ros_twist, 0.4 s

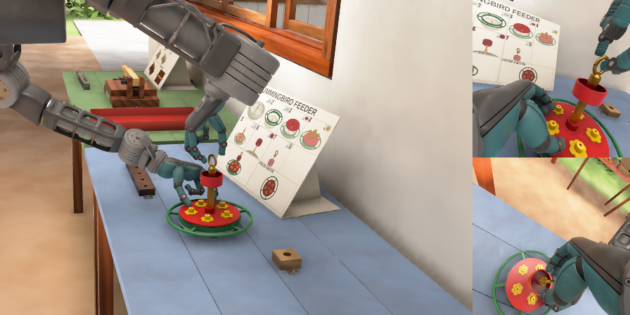R 428 -66 192, 32 -11 -94, -89 31 -33, 31, tips 15 24 124, 24 70 125, 6 70 125, -10 40 66. L 432 -17 55, 2 -78 -63, -99 5 -10, 52, tips 16 -13 124, 24 -80 125, 6 -81 125, -10 -40 66. Base. Camera -281 -1199 640, 54 78 -32, 83 -55 6

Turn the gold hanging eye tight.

right_twist: {linear: {x: 0.003, y: 0.000, z: -0.003}, angular: {x: 0.11, y: 0.34, z: 0.00}}
right_gripper: {position: 0.017}
right_thumb: {thumb_x: 0.000, thumb_y: 0.012, thumb_z: 0.000}
right_index: {index_x: 0.000, index_y: -0.016, index_z: 0.000}
right_middle: {middle_x: 0.000, middle_y: -0.014, middle_z: 0.000}
right_ring: {ring_x: 0.000, ring_y: 0.000, ring_z: 0.000}
left_twist: {linear: {x: 0.000, y: 0.000, z: 0.000}, angular: {x: 0.00, y: 0.00, z: 0.00}}
left_gripper: {position: 0.051}
left_thumb: {thumb_x: 0.000, thumb_y: 0.000, thumb_z: 0.000}
left_index: {index_x: 0.000, index_y: 0.000, index_z: 0.000}
left_middle: {middle_x: -0.002, middle_y: 0.002, middle_z: 0.000}
left_ring: {ring_x: 0.000, ring_y: 0.000, ring_z: 0.000}
cmd_vel: {linear: {x: 0.000, y: 0.000}, angular: {z: 0.000}}
